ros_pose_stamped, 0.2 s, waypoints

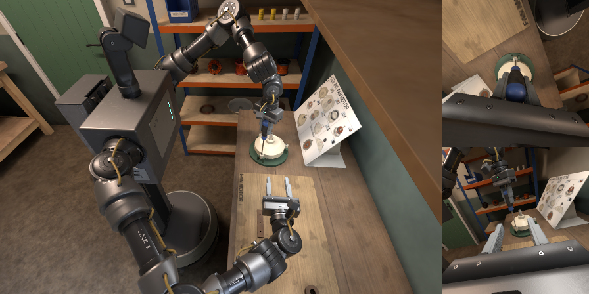R 551 -149 1011, 0 100 -1, 100 0 0, 50. L 521 105 1021, 0 -1 -100, -75 66 -1, 29. Base. Camera 421 -573 1628, -10 68 -73, 99 10 -4
right_pose: {position: {x: 0.5513, y: -0.1489, z: 1.0108}, orientation: {x: -0.501, y: -0.502, z: -0.498, w: 0.499}}
right_gripper: {position: 0.0503}
left_pose: {position: {x: 0.5210, y: 0.1051, z: 1.0212}, orientation: {x: 0.415, y: -0.910, z: 0.004, w: 0.001}}
left_gripper: {position: 0.0288}
base: {forward: 0.0000, left: 0.0000, turn_left: 0.000}

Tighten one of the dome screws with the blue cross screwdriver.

right_pose: {position: {x: 0.5507, y: -0.1490, z: 1.0110}, orientation: {x: -0.501, y: -0.502, z: -0.498, w: 0.499}}
left_pose: {position: {x: 0.5210, y: 0.1049, z: 1.0249}, orientation: {x: 0.598, y: -0.801, z: 0.004, w: 0.000}}
left_gripper: {position: 0.0000}
